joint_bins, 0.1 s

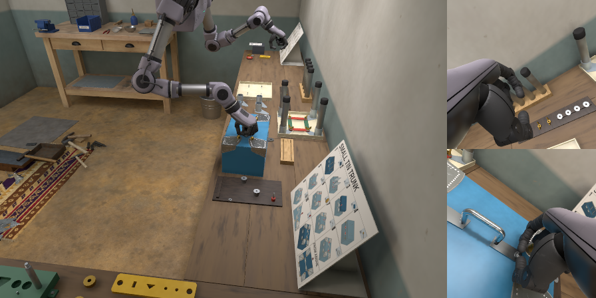R joints -29 24 119 9 -53 21, 335 -368 948, 0 0 -100, 100 -8 0, 0, tips 16 34 108, 22 54 109, 5 44 64, -12 42 58, -27 39 52. L joints 1 26 127 16 -86 20, 462 358 1123, 5 1 -100, -99 -9 -5, 11, tips 16 -28 108, 22 -65 110, 5 -43 74, -11 -40 66, -27 -38 59. Torso joints 637. Base. Camera 386 -1499 1623, -11 83 -55, 99 13 0

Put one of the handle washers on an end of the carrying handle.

128 128 128 128 128 128 3 128 127 128 128 129 128 128 128 128 128 128 128 128 128 128 128 128 128 128 128 128 30 128 128 128 128 128 128 128 128 128 128 128 128 128 128 128 128 128 128 128
